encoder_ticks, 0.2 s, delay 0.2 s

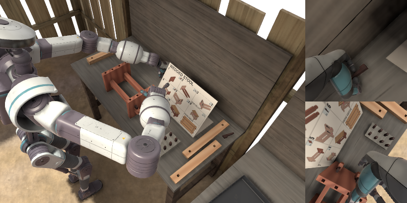R joints 113 69 -118 118 99 -54 133, 559 -228 183, 3 85 -52, -1 -52 -85, 86, tips 21 -14 152, 21 130 152, 8 55 93. L joints 84 12 -94 54 42 -50 53, 915 6 3, 2 14 -99, -99 12 0, 12, tips 24 -36 133, 26 -81 135, 8 -54 93. Torso joints 531. Base. Camera 49 -942 1323, 38 48 -79, 78 -62 0
3329,2832,702,3386,3171,1436,3566,86,21,-14,152,21,130,152,8,55,93,3008,2187,978,2664,2522,1477,2656,12,24,-36,133,26,-81,135,8,-54,93,531,0,0,2048

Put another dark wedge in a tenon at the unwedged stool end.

3329,2831,703,3385,3172,1436,3565,86,21,-14,152,21,130,153,9,54,93,3003,2182,978,2652,2520,1482,2654,12,24,-35,133,26,-81,135,8,-54,93,531,0,0,2048
